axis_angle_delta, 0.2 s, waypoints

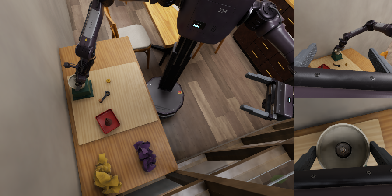R 438 -658 966, 21 -45 -86, -91 -42 0, 110. L 529 118 1462, -12 -99 -7, -99 12 7, 110. Base. Camera 818 -190 1852, -41 0 -91, -24 97 11

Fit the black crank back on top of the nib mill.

right position: -0.7 1.7 2.8; rotation: -0.04 -0.09 1.00 2.0; gripper: 7.0
left position: 0.0 0.0 0.0; rotation: -0.74 -0.68 0.00 0.1
base: 0.0 0.0 0.0
